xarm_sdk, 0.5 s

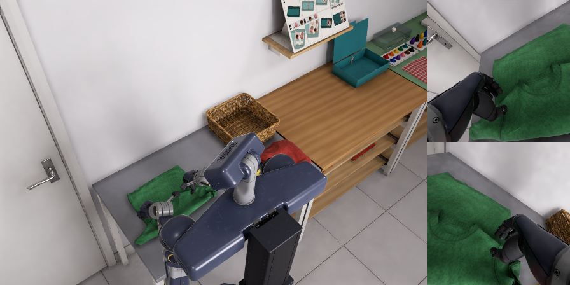R 499 -87 844, 4 8 -100, 100 -9 3, 27, tips 15 26 124, 21 68 126, 4 69 126, -13 69 122, -28 71 109. L 471 131 845, 5 -7 -100, -97 -24 -3, 28, tips 15 -25 124, 21 -68 125, 4 -69 125, -12 -69 122, -28 -71 109. Base. Camera -496 506 2389, 55 -41 -73, -60 -80 0
right.set_servo_cartesian([498.9, -87.3, 844.2, 178.4, -4.6, 85.0])
right.set_gripper_position(243)
right.move_thumb(14.6, 25.9, 124.5)
right.move_index(20.9, 68.1, 125.8)
right.move_middle(3.9, 68.6, 125.7)
right.move_ring(-12.8, 69.0, 121.5)
right.move_little(-27.9, 70.9, 109.3)
left.set_servo_cartesian([471.0, 131.2, 845.3, -178.0, -4.8, -76.4])
left.set_gripper_position(248)
left.move_thumb(15.1, -25.3, 124.4)
left.move_index(20.9, -68.2, 125.3)
left.move_middle(3.9, -68.6, 125.1)
left.move_ring(-12.5, -68.9, 121.7)
left.move_little(-27.9, -70.9, 109.3)
base.move(0.0, 0.0, 0.0)

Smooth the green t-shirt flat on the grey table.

right.set_servo_cartesian([497.9, -83.8, 823.5, 178.3, -4.7, 85.1])
right.move_thumb(14.5, 25.6, 124.5)
right.move_middle(4.0, 68.5, 125.7)
right.move_ring(-12.8, 68.9, 121.6)
right.move_little(-27.8, 71.4, 109.3)
left.set_servo_cartesian([470.3, 127.7, 824.3, -178.0, -4.9, -76.4])
left.set_gripper_position(250)
left.move_thumb(15.3, -25.0, 124.5)
left.move_middle(4.0, -68.7, 125.1)
left.move_little(-27.8, -70.7, 109.2)
base.move(-0.1, -0.2, 0.0)
